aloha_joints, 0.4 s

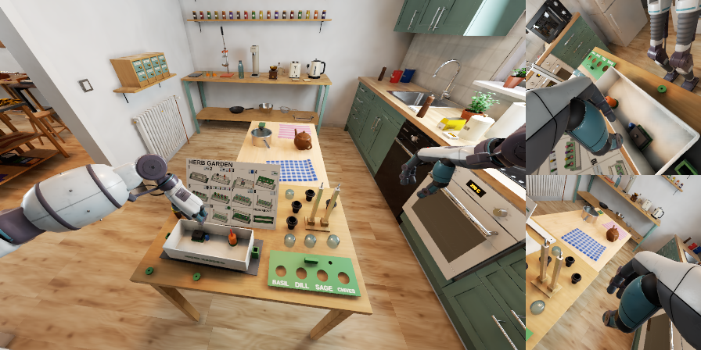R joints 103 85 -84 122 73 -60 31, 597 -404 344, 0 0 -100, 98 18 0, 35, tips 21 30 153, 34 85 155, 9 86 154. L joints 49 68 -42 113 97 -75 -74, 528 321 147, 15 8 -98, 25 96 12, 13, tips 21 -35 153, 23 -83 154, 9 -54 93. Torso joints 529. Base. Camera 160 10 714, 75 9 -65, 12 -99 0
[0.852, 1.179, -0.740, 1.973, 1.684, -1.304, -1.292, 0.11, 0.021, -0.035, 0.153, 0.023, -0.083, 0.154, 0.009, -0.054, 0.093, 1.789, 1.479, -1.461, 2.131, 1.280, -1.054, 0.545, 0.29, 0.021, 0.030, 0.153, 0.034, 0.085, 0.155, 0.009, 0.086, 0.154, 0.529, 0.000, 0.000, 0.000]

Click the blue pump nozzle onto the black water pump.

[0.805, 1.208, -0.747, 2.062, 1.535, -1.180, -1.217, 0.05, 0.021, -0.040, 0.153, 0.023, -0.078, 0.154, 0.009, -0.054, 0.092, 1.789, 1.479, -1.461, 2.131, 1.279, -1.054, 0.546, 0.30, 0.021, 0.030, 0.153, 0.034, 0.085, 0.155, 0.009, 0.086, 0.154, 0.529, 0.000, 0.000, 0.000]
